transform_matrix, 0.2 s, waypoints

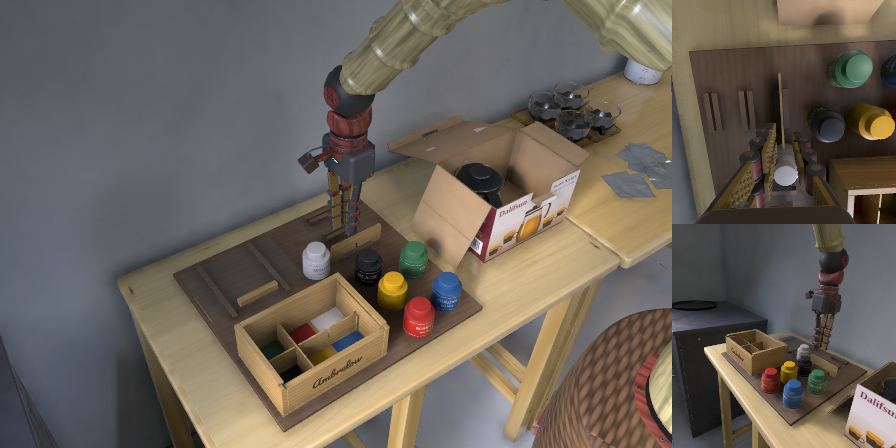R 665 -122 853, -1 0 -100, -96 28 1, 20. Camera 144 580 1640, 45 -58 -67, -78 -62 1
matrix: -0.285 -0.959 -0.008 0.665 -0.959 0.285 0.005 -0.122 -0.002 0.009 -1.000 0.853; gripper: 0.020

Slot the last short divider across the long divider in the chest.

matrix: -0.283 -0.959 -0.008 0.666 -0.959 0.283 0.005 -0.122 -0.003 0.009 -1.000 0.837
